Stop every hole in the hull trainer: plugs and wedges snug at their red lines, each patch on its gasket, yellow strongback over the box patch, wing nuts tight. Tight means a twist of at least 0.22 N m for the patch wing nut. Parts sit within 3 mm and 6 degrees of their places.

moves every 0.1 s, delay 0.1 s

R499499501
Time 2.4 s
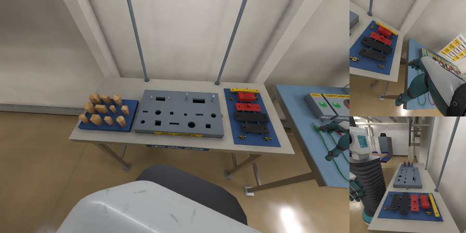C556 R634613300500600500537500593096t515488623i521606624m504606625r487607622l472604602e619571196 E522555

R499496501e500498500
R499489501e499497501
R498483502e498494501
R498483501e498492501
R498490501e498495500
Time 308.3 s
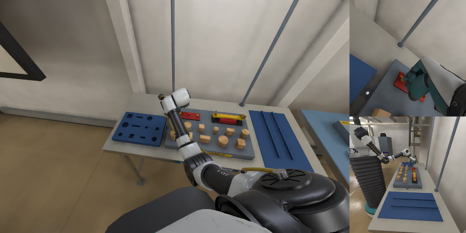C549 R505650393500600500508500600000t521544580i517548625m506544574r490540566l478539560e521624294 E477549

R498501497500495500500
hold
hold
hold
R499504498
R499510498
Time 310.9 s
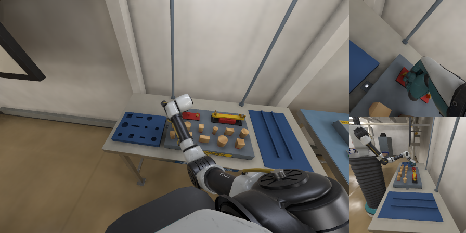C549 R505657394500600500504500600000t521544580i518543623m506544574r490540566l478539560e522624294 E477549

R498499517i499505502
R506499514
R512499508i499506502
R514498502i499506502
R515498496i499506502
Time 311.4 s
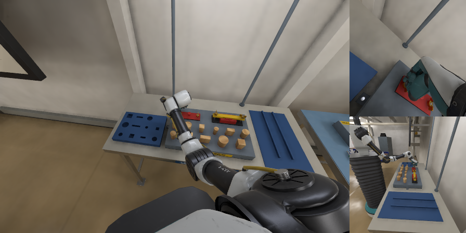C549 R507658400500600499504501600000t521544580i518544623m506544574r490540566l478539560e524621298 E477549

R515498490i498507502
R512499485i499501500
R508498482i500497499
R501499482i501494498
R494499485i501492498
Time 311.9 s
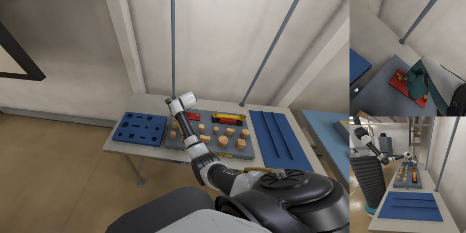C549 R512657394500600500504500600000t521544580i517552625m506544574r490540566l478539560e529626292 E477549

R488498490i501492497
R484499496i501491497
R482499503i501494497
R483498508i501495498
R486498512i501497498
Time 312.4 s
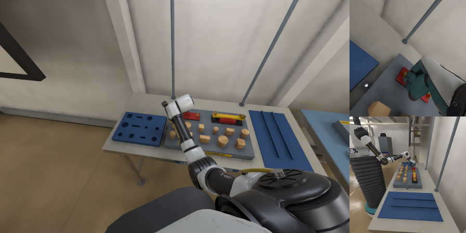C549 R506658393500600500504500600000t521544580i518542622m506544574r490540566l478539560e523625293 E477549

R492498516i500499500
R499498516
R506499513
R511499508
R514499502i500502501
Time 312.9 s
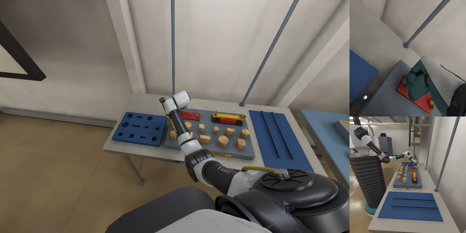C549 R506658400500600500504500600000t521544580i519537620m506544574r490540566l478539560e523621299 E477549

R517499495i499502501
R517499488i499503501
R515500483i499503501
R511501480i499502500
R501500481i500499499
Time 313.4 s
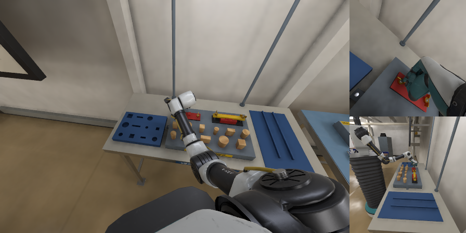C549 R512658396500600500504500600000t521544580i518546623m506544574r490540566l478539560e529625294 E477549

R494499485i500499500
R493498491i500499500
Ri501494497
Ri501494497
hold
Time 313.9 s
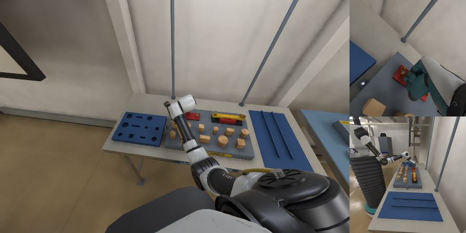C549 R511658392500600500504500600000t521544580i518545623m506544574r490540566l478539560e528626291 E477549

hold
R493498498i500496499
R486498499i501496499
R482498503i501494497
R484499506i501494497
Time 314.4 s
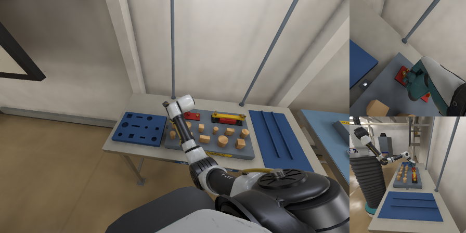C549 R508658392500600500504500600000t521544580i518541622m506544574r490540566l478539560e524625292 E477549

R488499508
R494499508i500501500
R499498508i500501500
R501498509i500502501
R503498509i499504503
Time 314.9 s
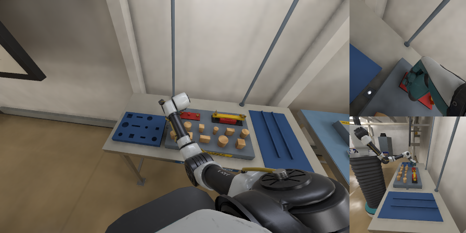C549 R504658396500600500504500600000t521544580i520534618m506544574r490540566l478539560e522623296 E477549

R505499508i500502502
R504499504i500501501
hold
Ri499503502
Ri499506503
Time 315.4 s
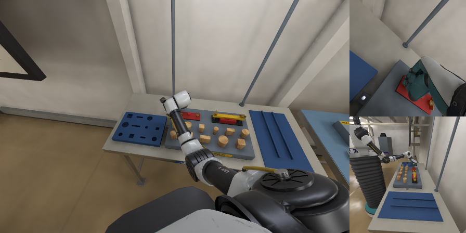C549 R505658399500600500504500600000t521543581i519535619m506544574r490540566l478539560e523622298 E477549

Ri498506502
R502499500i499502500
R506499501i498502500
R509499502i498503501
Ri498504501
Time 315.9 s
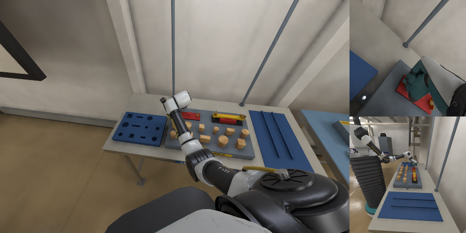C549 R506658399499600500504500600000t521542581i519540621m506544574r490540566l478539560e524622298 E477549

Ri497505501
Ri497506502
Ri497507502
Ri497507502
R507499501i496508502
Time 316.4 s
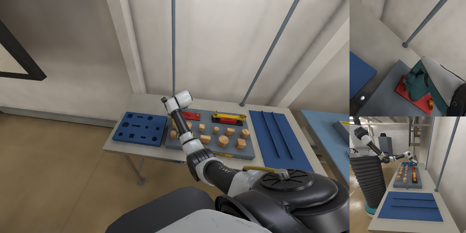C549 R507658400499600500504500600000t521542581i519540622m506544574r490540566l478539560e524622298 E477549

R508499500i496509503
R508499500i496510503
R508499500i495511503
Ri495511503
Ri495512504
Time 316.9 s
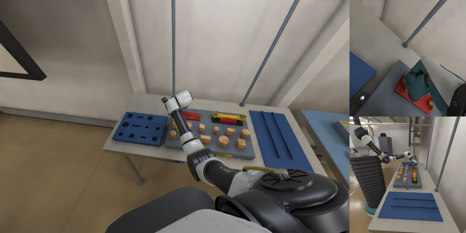C549 R507658400499600500504500600000t521542581i518541622m506544574r490540566l478539560e525622298 E477549

Ri495513504
Ri494514504
R509500500i494515504
R510500500i494516504
Ri493517504
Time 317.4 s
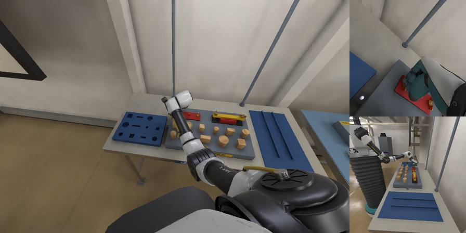C549 R507658400499600500504500600000t521543581i518542622m506544574r490540566l478539560e525622298 E477549

hold
Ri493517504
Ri493518504
Ri493519504
R507500501
R501499501i492520505
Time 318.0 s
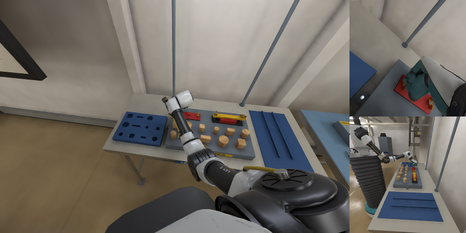C549 R508658399498600500504501600000t521543581i518543623m506544574r490540566l478539560e526622298 E477549

R499495501i492521504
R504485499500502499500i492520503
R511478498501508499500i493515501
R517481496501518499500i493512500
R517490493500525500500i500494499
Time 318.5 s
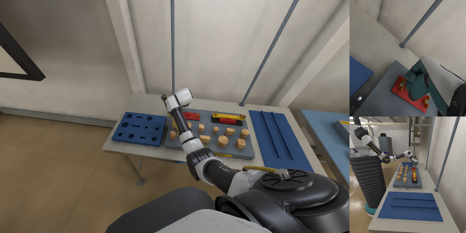C549 R509652399500600500512500599000t521544580i515563628m506544574r490540566l478539560e523621298 E477549

R515495494500529500500i502488498
R515496495500530499500i502488498
R514497496500531499500i501491498
R514498496500531500500i501494498
R514498496500530500500
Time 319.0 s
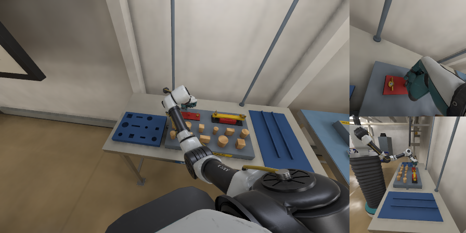C549 R518651397500600500560500580000t521544580i517550625m506544574r490540566l478539560e520619301 E477549

R515497495500530499500
R515497495500530499500
R515498496500529500500i500502501
R516498496500528500500
R516498495500524500500
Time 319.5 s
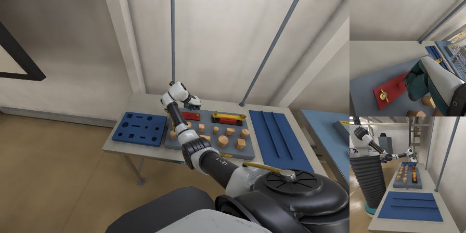C549 R525651396500600500592500538000t521544580i518546624m506544574r490540566l478539560e519612308 E477549

R516499495500518500500
R513500496499511500500
hold
R501498498
hold
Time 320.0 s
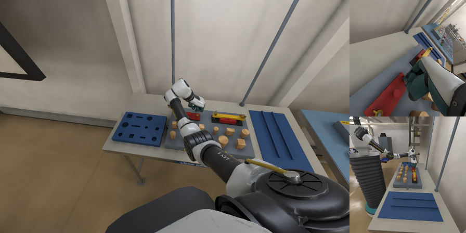C549 R531651394500600499599500516000t521544580i518547624m506544574r490540566l478539560e520610311 E477549

hold
R499504499
R499510499501500500500
R499513499
R501512499
R507507501
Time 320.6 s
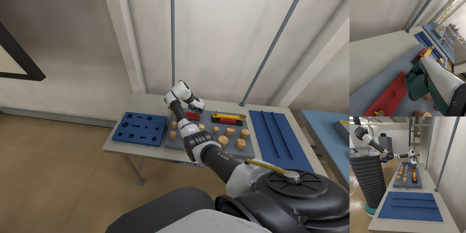C549 R531656394500600500599500516000t521544580i518547624m506544574r490540566l478539560e521610310 E477549

R514501503
R517498501
R516498495i499503501
R511499488i499504501
R506498484i499505502
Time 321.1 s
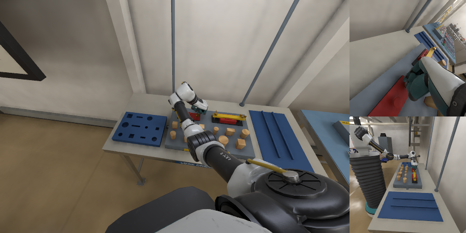C549 R538657394500600500599500516000t521544580i518545624m506544574r490540566l478539560e526613309 E477549

R498498482i499504501
R492498482
R486499485i499504501
R484499490i499505502
R483499497
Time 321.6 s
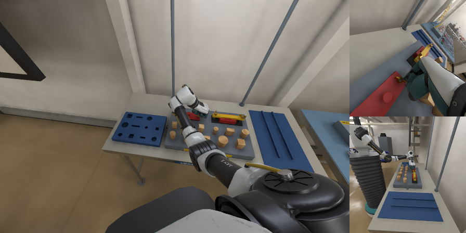C549 R536657387500600500599500516000t521544580i517549625m506544574r490540566l478539560e524618303 E477549

R485498504i500501500
R489499510i500496499
R494499514i501493498
R501498518i501494498
R507497522i500499500
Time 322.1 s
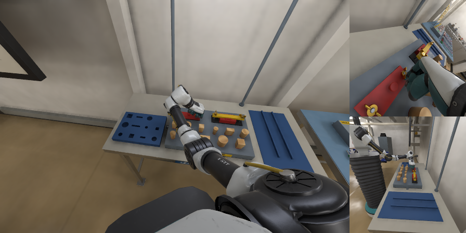C549 R531658391500600499599500516000t521544580i517548624m506544574r490540566l478539560e521613309 E477549

R513498517i500499500
R516499510i499502501
R516499501i499504502
R513497493i499506502
R509497486
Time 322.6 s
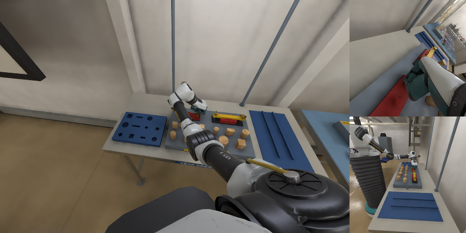C549 R537658395500600500599500516000t521544580i518545623m506544574r490540566l478539560e525612310 E477549

R504498483
R497499483i499505502
R491499483
R486499486i499504501
R484499491i499502500
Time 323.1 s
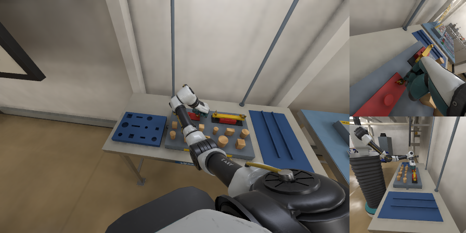C549 R537658388500600500599500516000t521544580i517552626m506544574r490540566l478539560e525618304 E477549

R484498498i499501500
R486498504i500498500
R491498510i500496499
R496499515i501494499
R502498519i501495499
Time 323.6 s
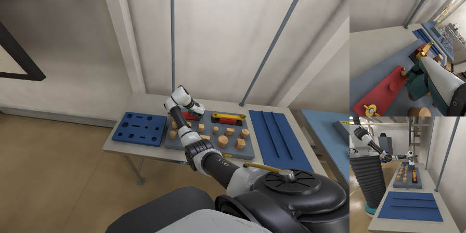C549 R531658389500600499599500516000t521544580i516552626m506544574r490540566l478539560e521614307 E477549

R508498523i500496499
R515499517
R517499509
R516498499
R513497492i499504501
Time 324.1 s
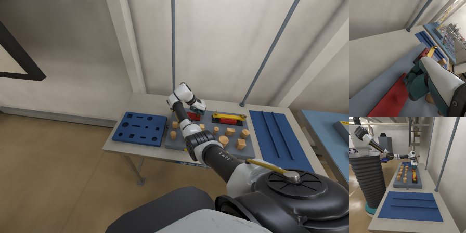C549 R536658395500600500599500516000t521544580i518543623m506544574r490540566l478539560e524611310 E477549

R509497486i499505502
R503498483i499506502
R496499482i499506502
R491499483
R486499487i499504501
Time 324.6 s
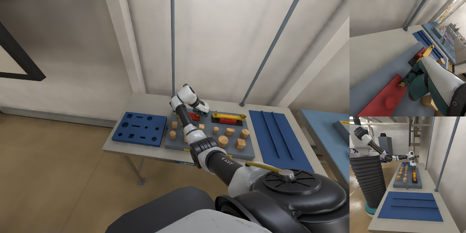C549 R538658389500600500599500516000t521544580i517548624m506544574r490540566l478539560e526617304 E477549

R483499492i499504501
R483498499
R486498505
R491498504i499500500
Ri500499500
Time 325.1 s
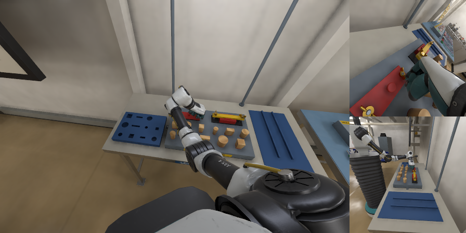C549 R531658388500600500599500516000t521544580i517552626m506544574r490540566l478539560e521616305 E477549

Ri500497499
R499498500i500497499
hold
R499498504i501495498
R499498510i501494498
R501498516
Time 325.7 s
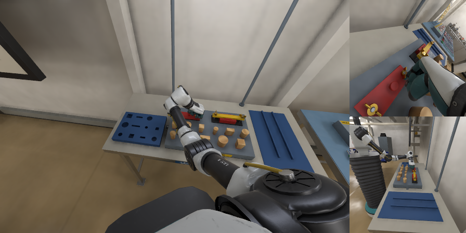C549 R531658389500600500599500516000t521544580i517549625m506544574r490540566l478539560e521615306 E477549

R505498518i500501500
R508498515i499500500
R509499509i499502501
R510498503i499503501
R511498499
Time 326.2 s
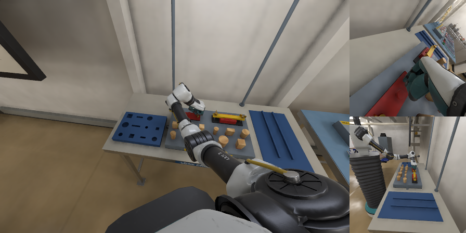C549 R534658395500600500599500516000t521544580i518543623m506544574r490540566l478539560e522610311 E477549

R510498496i499505502
R509498494i499506502
R507498494
hold
hold
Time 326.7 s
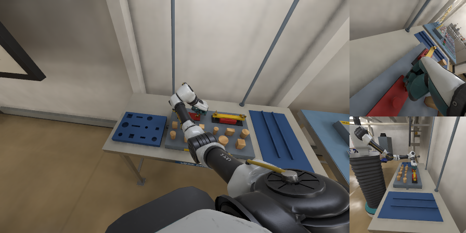C549 R537658394499600500599500516000t521544580i518542622m506544574r490540566l478539560e525612309 E477549

hold
R503499494
R504499492i499505502
hold
Ri499504502
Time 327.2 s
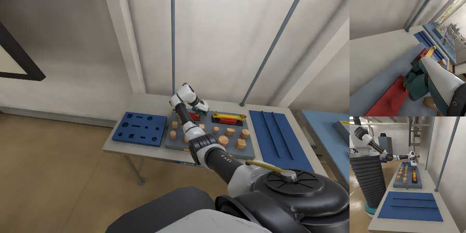C549 R538658393499600501599500516000t521544580i518542622m506544574r490540566l478539560e526614308 E477549

R501498495i499504502
Ri499503501
Ri500501501
R501499494
R501499492i500501500
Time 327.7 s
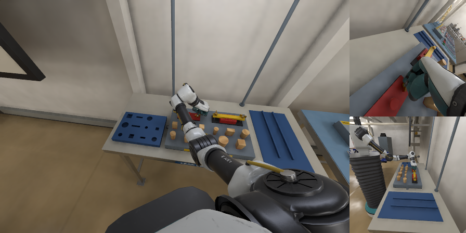C549 R538658393499600501599500516000t521544580i519541622m506544574r490540566l478539560e526614307 E477549

R501499490
R501499491499500499500
Ri499501501
hold
Ri499500500
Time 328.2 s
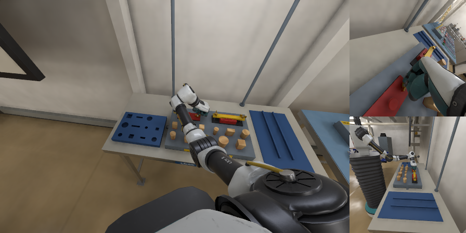C550 R538658392500600501599500516000t521544580i518541622m506544574r490540566l478539560e526615306 E477549

hold
R500499491
R500498489
hold
Ri500499500
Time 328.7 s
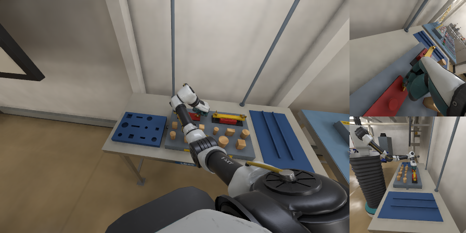C550 R538658391500600502599500516000t521544580i518541621m506544574r490540566l478539560e526615305 E477549

hold
Ri500498499
Ri500499499
R500499491
R499498496
R499494500
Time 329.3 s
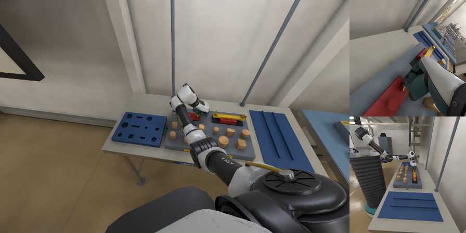C550 R538658391500600502599500516000t521544580i519541621m506544574r490540566l478539560e526615305 E477549

R498483501i500498500
R498471502499498500500i500498499
R496464506500493500500
R495464510500488500500i499503501
R494470510500487500500i498508504
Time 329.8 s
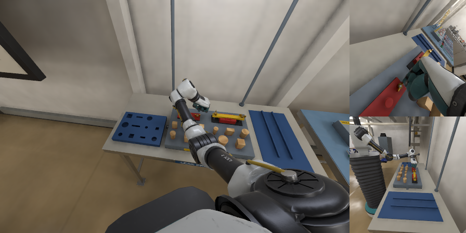C549 R537647395500600500597500522000t521544580i519539620m506544574r490540566l478539560e525612311 E477549

R495478507500490500500
R497488503500495500500i499504502
hold
hold
hold
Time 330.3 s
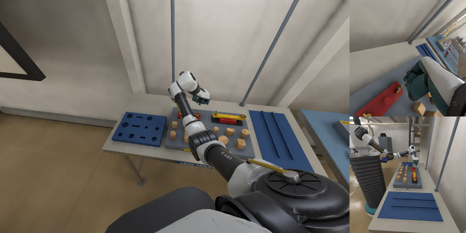C549 R536640398500600500594500534000t521544580i517547624m506544574r490540566l478539560e525611311 E477549

B500500494
B499500479
B498501464
B498501458
B498501463
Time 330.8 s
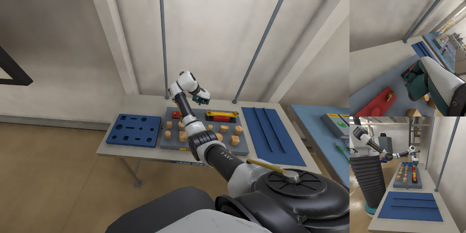C549 R536640397500600500594500533000t521544580i517547624m506544574r490540566l478539560e525611311 E477549

B499501479
hold
hold
hold
hold
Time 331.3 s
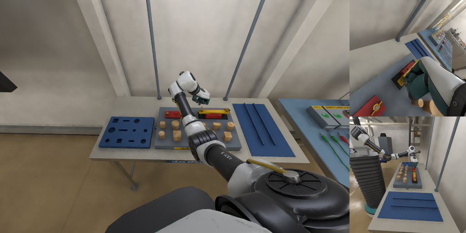C549 R536640398500600500594500534000t521544580i517547624m506544574r490540566l478539560e525611311 E477549

hold
hold
hold
hold
R501502499
R502505499
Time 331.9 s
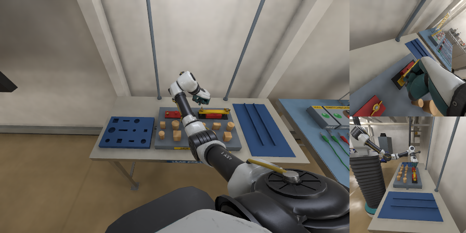C549 R536640398500600500594500534000t521544580i517547624m506544574r490540566l478539560e525611311 E477549

R502504498
hold
hold
hold
R500504499
R500510499
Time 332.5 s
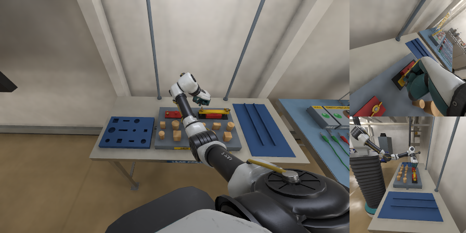C549 R537642398500600500594500534000t521544580i517547624m506544574r490540566l478539560e526611311 E477549

R500513499
R501512499
R507507502
R513501505
R516497503
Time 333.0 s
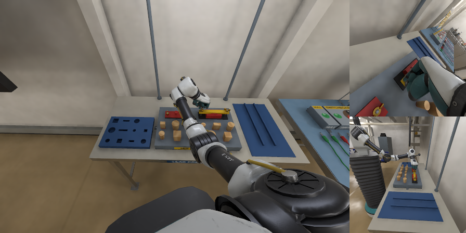C549 R539648399500600500594500534000t521544580i518546624m506544574r490540566l478539560e527612311 E477549

R516498497i500502501
R513498490
R508498485500501500500i499503501
R501498482i499505502
R495498481i499506502
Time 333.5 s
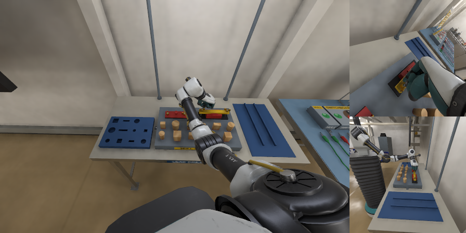C549 R545648396500600500594500533000t521544580i518546624m506544574r490540566l478539560e532615307 E477549

R489499483
R485499487
R484499495
R485499501
R489499508i500497499
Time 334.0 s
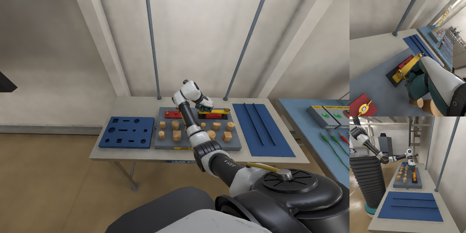C549 R539648391500600500595500533000t521544580i517553626m506544574r490540566l478539560e528617305 E477549

R493498513i500496499
R498498518i501496499
R503498521i500499500
R510499517
R515499511
